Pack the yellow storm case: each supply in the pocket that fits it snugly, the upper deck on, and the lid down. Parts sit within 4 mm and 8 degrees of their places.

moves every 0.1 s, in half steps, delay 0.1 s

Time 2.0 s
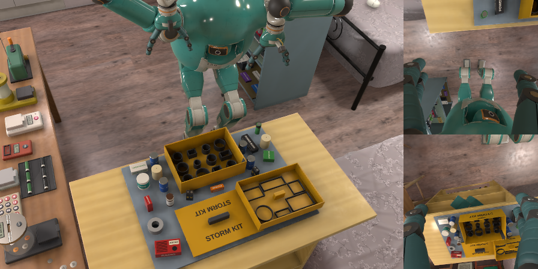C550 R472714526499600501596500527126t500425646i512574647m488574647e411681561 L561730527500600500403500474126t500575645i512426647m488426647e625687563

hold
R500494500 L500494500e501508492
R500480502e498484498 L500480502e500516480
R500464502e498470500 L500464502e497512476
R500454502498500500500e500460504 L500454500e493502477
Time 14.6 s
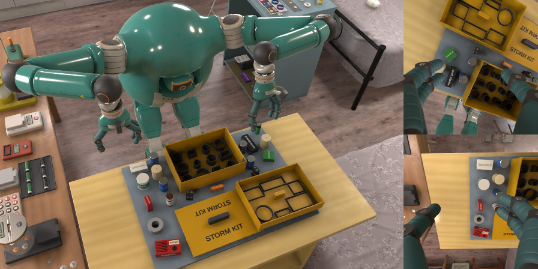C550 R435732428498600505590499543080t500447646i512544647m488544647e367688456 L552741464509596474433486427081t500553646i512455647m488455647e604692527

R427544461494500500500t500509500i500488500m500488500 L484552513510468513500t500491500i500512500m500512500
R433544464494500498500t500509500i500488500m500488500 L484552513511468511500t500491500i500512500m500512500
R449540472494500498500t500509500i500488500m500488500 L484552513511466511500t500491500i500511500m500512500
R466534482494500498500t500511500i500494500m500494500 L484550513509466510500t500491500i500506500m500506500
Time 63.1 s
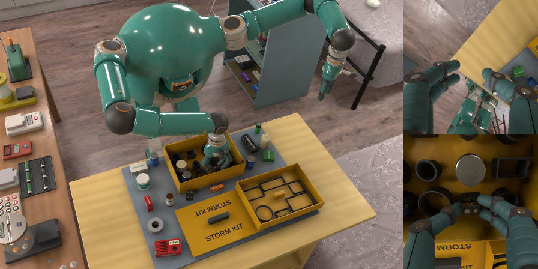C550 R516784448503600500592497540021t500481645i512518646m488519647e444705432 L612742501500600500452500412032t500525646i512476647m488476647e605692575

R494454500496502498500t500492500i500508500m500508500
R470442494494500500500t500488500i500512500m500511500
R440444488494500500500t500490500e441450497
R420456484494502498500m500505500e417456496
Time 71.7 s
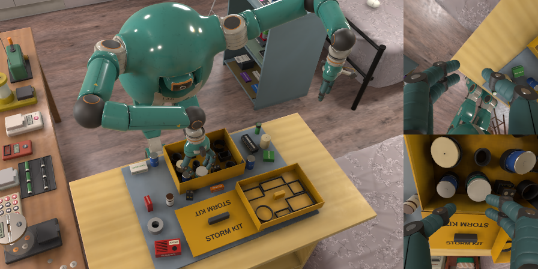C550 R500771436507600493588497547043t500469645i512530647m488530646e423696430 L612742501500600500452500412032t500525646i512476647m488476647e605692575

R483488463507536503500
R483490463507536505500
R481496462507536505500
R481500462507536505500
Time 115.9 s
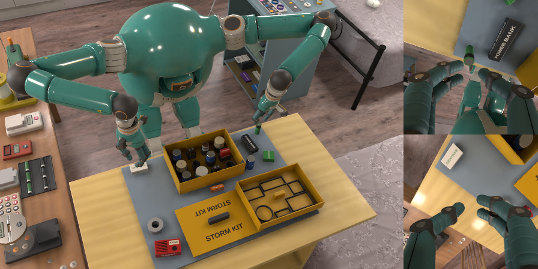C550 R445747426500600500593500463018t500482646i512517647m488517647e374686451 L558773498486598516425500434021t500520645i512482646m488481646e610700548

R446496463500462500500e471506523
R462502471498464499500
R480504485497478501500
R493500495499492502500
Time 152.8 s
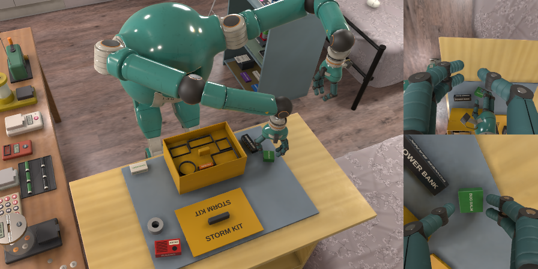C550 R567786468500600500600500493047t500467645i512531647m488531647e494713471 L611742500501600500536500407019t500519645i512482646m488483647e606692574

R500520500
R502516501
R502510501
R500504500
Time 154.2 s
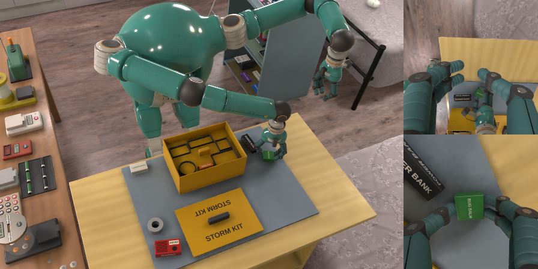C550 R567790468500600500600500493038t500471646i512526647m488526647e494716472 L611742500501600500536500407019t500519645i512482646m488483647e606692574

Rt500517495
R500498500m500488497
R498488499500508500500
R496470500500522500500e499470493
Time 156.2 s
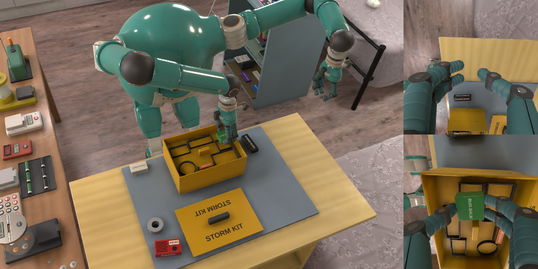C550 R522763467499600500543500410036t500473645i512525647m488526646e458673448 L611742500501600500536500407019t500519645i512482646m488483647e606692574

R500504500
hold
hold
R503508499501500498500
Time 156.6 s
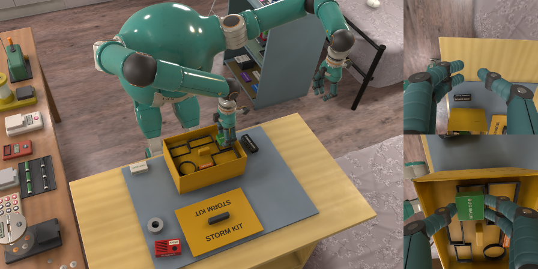C550 R522766468499600500537500407036t500473645i512525647m488526646e459674448 L611742500501600500536500407019t500519645i512482646m488483647e606692574

R503518497502502496500
R501520498
R500518500
R500516500
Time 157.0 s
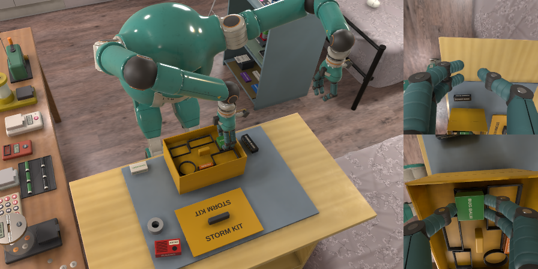C550 R522769467501600501536500407036t500473645i512525647m488526646e459676447 L611742500501600500536500407019t500519645i512482646m488483647e606692574

R500514500
R500512500
R500512500
hold
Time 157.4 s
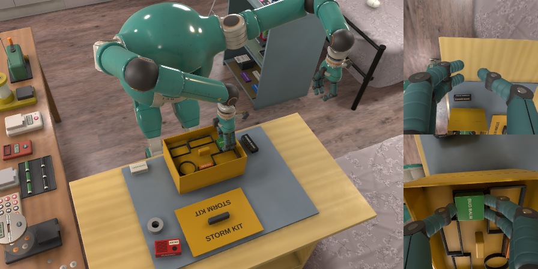C550 R523771467501600500536500407035t500472645i512525646m488525646e460677447 L611742500501600500536500407019t500519645i512482646m488483647e606692574

hold
R500506500t500512497i500491498m500492499
R500500500t500504499i500497499m500497499
Rt500499500i500501500m500501500
R500496500t500498500i500502500m500502500
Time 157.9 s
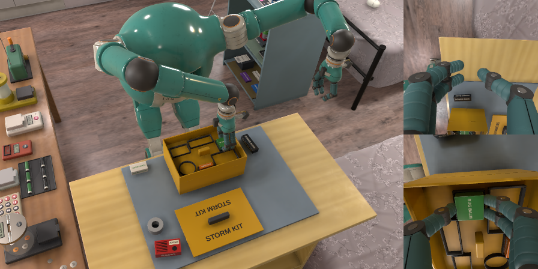C550 R523771467501600500536500407037t500471645i512525646m488526646e460677447 L611742500501600500536500407019t500519645i512482646m488483647e606692574

R501476503t500497500i500503500m500504500
R508454506t500497500i500504500m500504500e494476510
R528436516500496500500t500489500i500513500m500512500e509474521
R549434529500494500500t500481500i500521500m500520500e528480531
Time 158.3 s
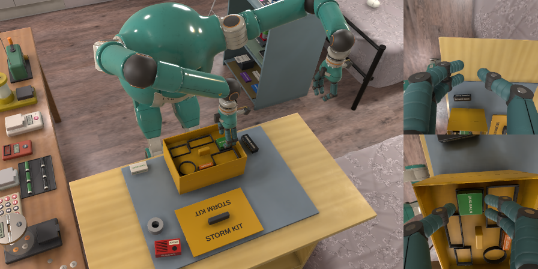C550 R524764468501600501536500407044t500468645i512529646m488530646e459675448 L611742500501600500536500407019t500519645i512482646m488483647e606692574

R568464541499494502500t500479500i500523500m500522500e555498540
R582502549499494502500m500516500e577522545
R578538547502494501500e578540541
R568564541500494500500e572554536
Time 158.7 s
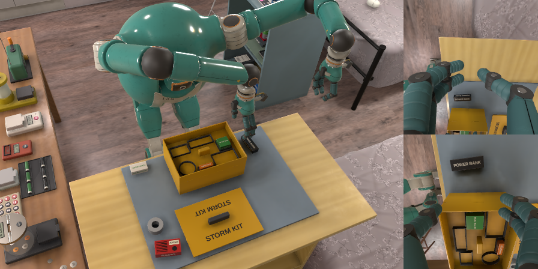C550 R541761479499600501542501409090t500446645i512553647m488553646e474677458 L611742500501600500536500407019t500519645i512482646m488483647e606692574

R551580529500494500500e558562526
R535582521500494500500e546562519
R519570512500494500500e529550510
R507550505500494500500e514532503
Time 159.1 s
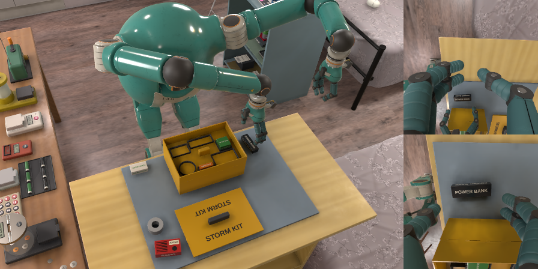C550 R549776483498600501545502411091t500445645i512554646m488553646e484687463 L611742500501600500536500407019t500519645i512482646m488483647e606692574

R502526501e507514503
R500510500
hold
hold
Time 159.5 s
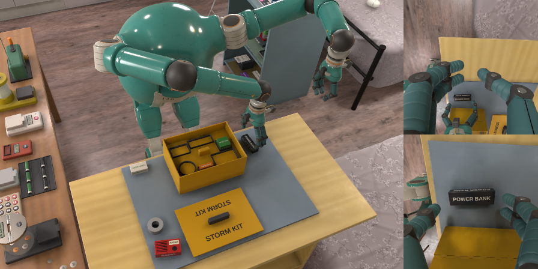C550 R550781484498600501547502412091t500445645i512554646m488553646e486692464 L611742500501600500536500407019t500519645i512482646m488483647e606692574

R501512498498500499500
R502526496
R501532498499500497500
R501530498
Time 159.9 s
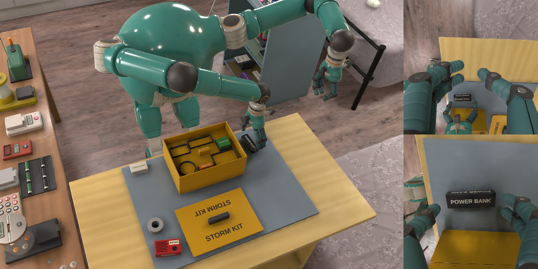C550 R550785483499600500547501412091t500445645i512554646m488553646e486694464 L611742500501600500536500407019t500519645i512482646m488483647e606692574

R500526500
R499520502
R500510500
hold
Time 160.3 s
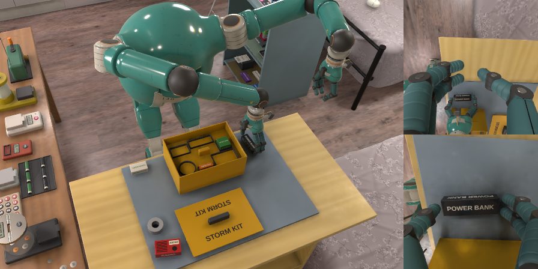C550 R550790483500600500547500412091t500445645i512554646m488553646e487697463 L611742500501600500536500407019t500519645i512482646m488483647e606692574

R500500500
hold
Rt500506500i500495500m500495500
Rt500507500m500494500
Ri500494500
Rt500498500i500494500m500494500
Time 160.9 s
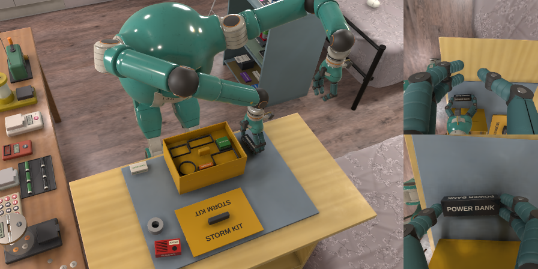C550 R550790483500600500547500412083t500450645i512550646m488550646e487697463 L611742500501600500536500407019t500519645i512482646m488483647e606692574

Rt500501500i500497500m500496500
Rt500509500i500493500m500492500
Rt500518500i500490500m500490500
Rt500518499i500489500m500489500
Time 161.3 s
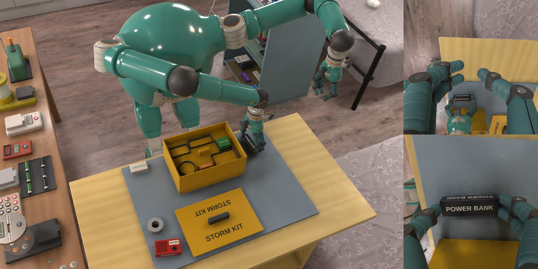C550 R550790483500600500547500412081t500449645i512548646m488548646e487697463 L611742500501600500536500407019t500519645i512482646m488483647e606692574

Rt500519499i500486500m500485500
Ri500485500
R500496500500498500500
R500480500500486500500m500485499
R500460500500472500500
R498442499500466500500e489470495
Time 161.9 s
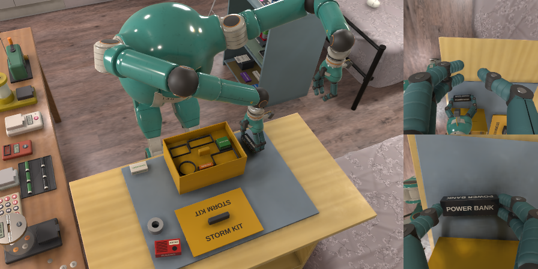C550 R550789483500600500551500414080t500450645i512547647m488547647e487696463 L611742500501600500536500407019t500519645i512482646m488483647e606692574

R494430498500466500500e483458495
R486426497499466502500
R479428494500466500500
R471434492500466500500
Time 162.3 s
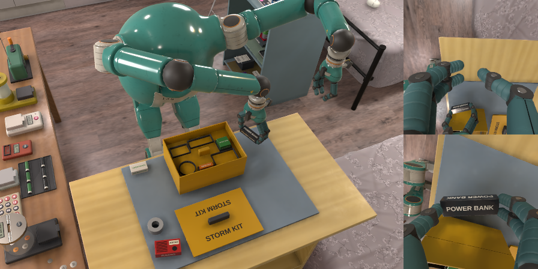C550 R548772483500600500574500432080t500450645i512547647m488547647e481686460 L611742500501600500536500407019t500519645i512482646m488483647e606692574

R463436489500464500500
R455442488499464502500e455462477
R450446486499466502500e450464475
R443454485502466501500e445470471
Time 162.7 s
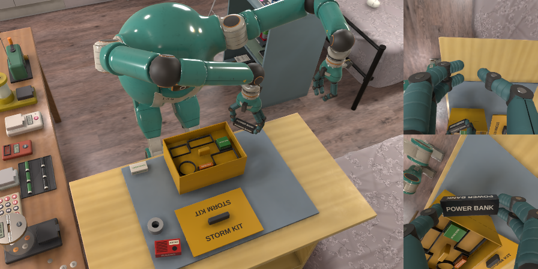C550 R541760481500600500588500452080t500450646i512547647m488547647e474680456 L611742500501600500536500407019t500519645i512482646m488483647e606692574

R438462483502466501500
R434474482499466502500
R432482481499466502500
R430492480502466501500e435494469
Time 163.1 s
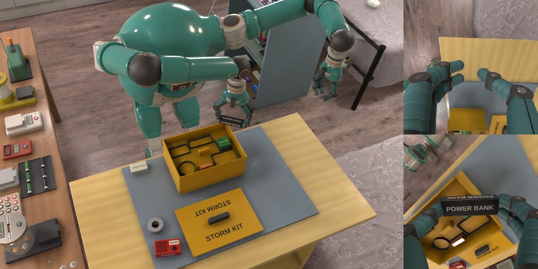C550 R525751476500600500598500480080t500450646i512547647m488547647e457674447 L611742500501600500536500407019t500519645i512482646m488483647e606692574

R429500479502466501500
R430514482499466502500
R436526482499466502500
R446542484500466500500
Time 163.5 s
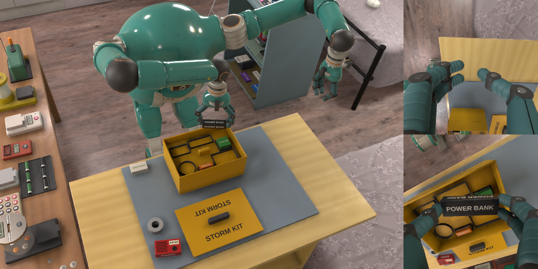C550 R511752473500600500600500503080t500450646i512547647m488547647e446675442 L611742500501600500536500407019t500519645i512482646m488483647e606692574

R457554489500466500500e470526479
R473552493501466503500
R488544497501468503500
R496526500500480500500
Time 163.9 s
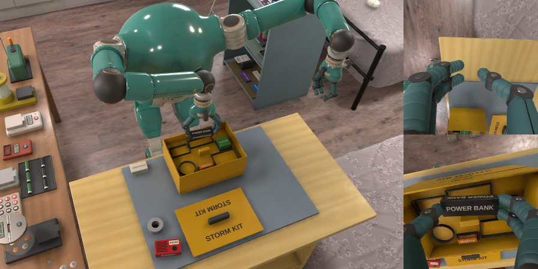C550 R501764470499600501595501532080t500450646i512547647m488547647e439682437 L611742500501600500536500407019t500519645i512482646m488483647e606692574

hold
R501500498
hold
R500502500
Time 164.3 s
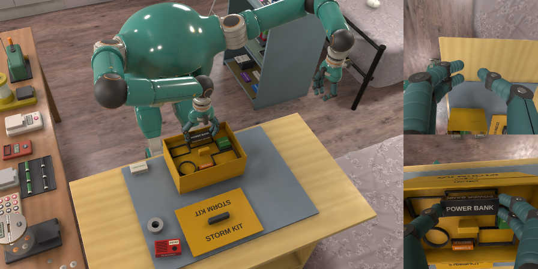C550 R501766470499600500593500538080t500450646i512547647m488547647e439683436 L611742500501600500536500407019t500519645i512482646m488483647e606692574

R502508501
R504518500499500502500
R504520500
R502518501
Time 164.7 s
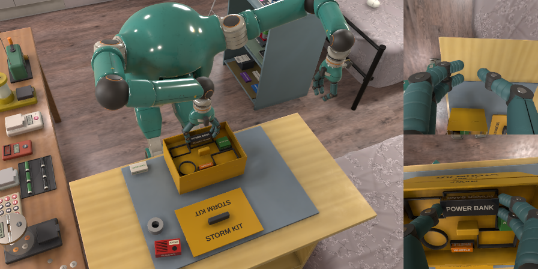C550 R502769470498600500593501538080t500450646i512547647m488547647e441685436 L611742500501600500536500407019t500519645i512482646m488483647e606692574

R500514500
R500510500
hold
hold
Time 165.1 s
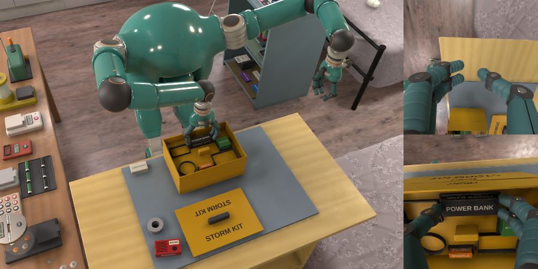C550 R502771470499600500593501538080t500450645i512547647m488547646e442686436 L611742500501600500536500407019t500519645i512482646m488483647e606692574

Rt500514500i500490500m500490500
R500500500t500505500i500497500m500497500
Rt500499500i500501500m500501500
R500498500t500498500i500502500m500502500
R498482499t500497500i500503500m500503500
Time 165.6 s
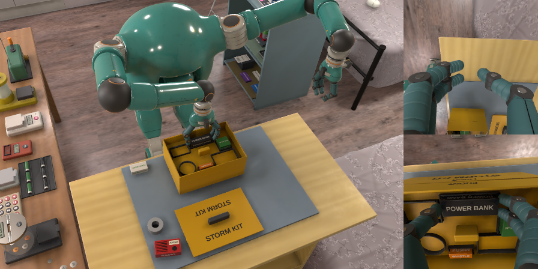C550 R502771470499600500593501538082t500449645i512548647m488548646e442686436 L611742500501600500536500407019t500519645i512482646m488483647e606692574

R496468500t500497500i500504500m500504500
R497476503i500503500e493480506
Rt500499500
Rt500501500
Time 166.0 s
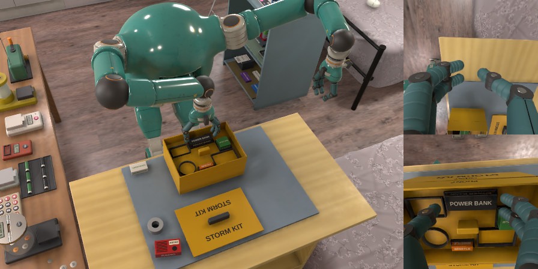C550 R501766470499600500593501538089t500445646i512552647m488552646e440683437 L611742500501600500536500407019t500519645i512482646m488483647e606692574

hold
Rt500506500i500496500m500495500
Rt500513500i500489500m500487500
Ri500489500m500487500
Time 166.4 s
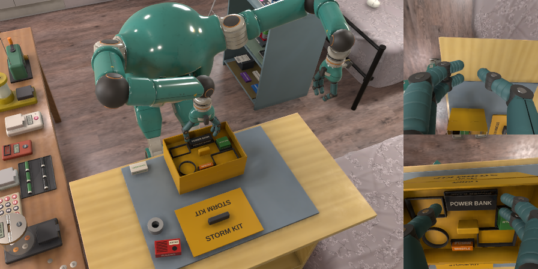C550 R501766470499600500593501538084t500449646i512550647m488550646e440683437 L611742500501600500536500407019t500519645i512482646m488483647e606692574

Ri500489500m500494500
Rt500504500i500495500m500495500
Rt500503500i500496500
Rt500499500i500496500m500495500
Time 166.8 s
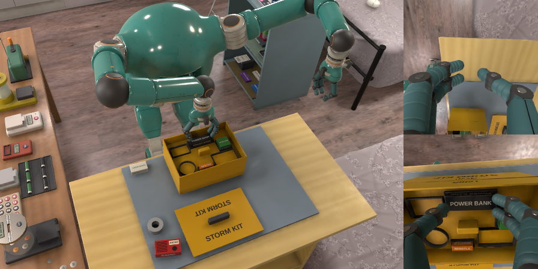C550 R501766470499600500593501538062t500460646i512539647m488539646e440683437 L611742500501600500536500407019t500519645i512482646m488483647e606692574

Rt500505499i500492499m500492499
Rt500503499i500498499m500498500
R501506498t500502500i500502500m500502501
R501510498
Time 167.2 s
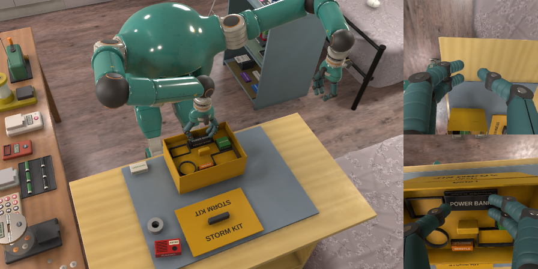C550 R501766470499600500593501538054t500462645i512534646m488534646e440683437 L611742500501600500536500407019t500519645i512482646m488483647e606692574

R500514500
R499514502m500501500
R499514502
R498518499
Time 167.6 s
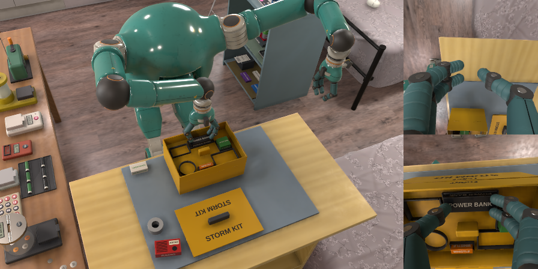C550 R502768470500600500593500538057t500462645i512536646m488536646e441684436 L611742500501600500536500407019t500519645i512482646m488483647e606692574

Rm500502500
Rm500503501
Ri500502501
Rm500503501
Rt500497500i500505501m500507501
R498510499t500496500i500506501m500508501
R498498499t500495501i500507501
R500480500t500497500m500509501
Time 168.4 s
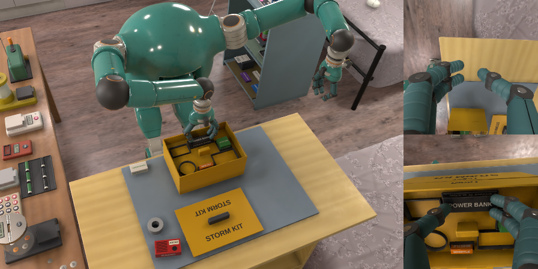C550 R501768470499600500593501538061t500459645i512538646m488538646e440684436 L611742500501600500536500407019t500519645i512482646m488483647e606692574

R502462501t500500501m500504500
R499462502t500501500i500499500m500499500
R498476499i500498500m500496500
R500490500
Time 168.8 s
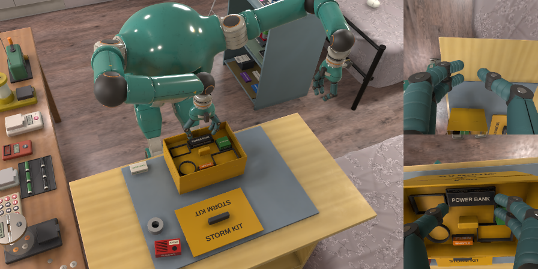C550 R501762470499600500593501538068t500458646i512543647m488544647e439682437 L611742500501600500536500407019t500519645i512482646m488483647e606692574

Ri500498500
R500500500
hold
R499498497t500495500i500504500m500504500
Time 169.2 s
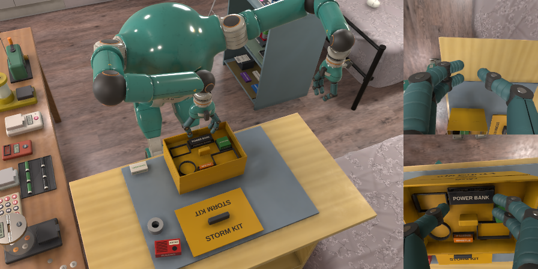C550 R501761470499600500593501538065t500459646i512540647m488540647e439681437 L611742500501600500536500407019t500519645i512482646m488483647e606692574

R497484486500502500500t500488500i500512500m500512500
R491470468501506498500e469482502
R482472439501506498500
R476482410500506500500
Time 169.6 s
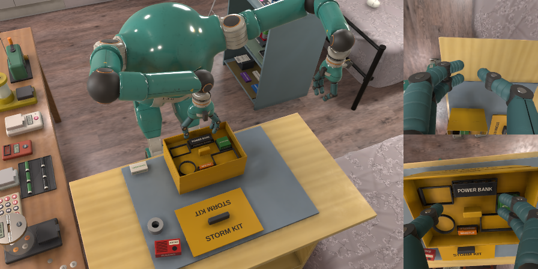C550 R500757465499600500594500535085t500448646i512550647m488551647e435679437 L611742500501600500536500407019t500519645i512482646m488483647e606692574

R473494396500508500500
R473502392500508500500
R470510393500506500500e454520492
R472514395498506499500e461516495
